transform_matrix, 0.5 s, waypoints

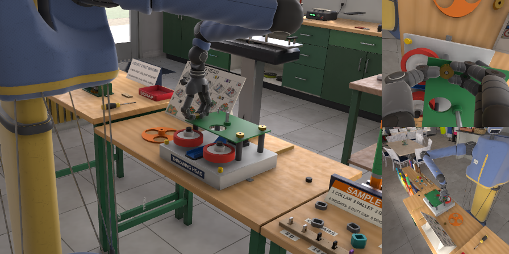R 521 -142 917, 0 0 -100, 98 20 0, 15, tips 0 -21 157, 15 19 159, -15 16 158. Base. Camera -515 -1518 1548, 55 75 -36, 81 -58 3
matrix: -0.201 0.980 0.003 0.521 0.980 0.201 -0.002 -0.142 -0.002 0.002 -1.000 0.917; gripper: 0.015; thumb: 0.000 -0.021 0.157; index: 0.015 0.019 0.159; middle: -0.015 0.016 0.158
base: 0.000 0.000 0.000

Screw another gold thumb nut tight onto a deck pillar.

matrix: -0.325 0.946 0.000 0.521 0.946 0.325 0.002 -0.141 0.002 0.001 -1.000 0.917; gripper: 0.016; thumb: 0.000 -0.022 0.157; index: 0.015 0.020 0.159; middle: -0.015 0.017 0.158
